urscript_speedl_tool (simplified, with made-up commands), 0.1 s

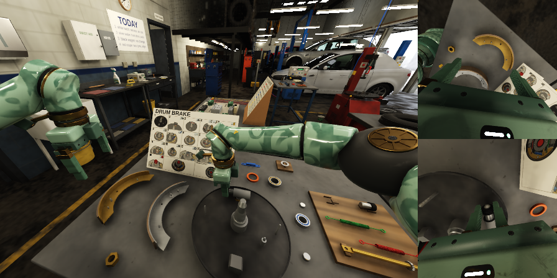R 61 407 334, 12 99 -3, 26 0 97, 26. L -330 259 315, 0 100 1, -11 -1 99, 110. Base. Head 14 31. Camera 1344, 0 51 86, 100 0 0

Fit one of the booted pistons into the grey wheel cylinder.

right: speedl(in_tool([-0.004, 0.000, -0.010, -0.02, 0.28, 0.00]), a=5)
right: rq_move(215)
left: speedl(in_tool([0.000, 0.000, 0.000, 0.00, 0.00, 0.00]), a=5)
left: rq_move(0)
set_base([0.000, 0.000, 0.00])
set_head([0.00, 0.00])
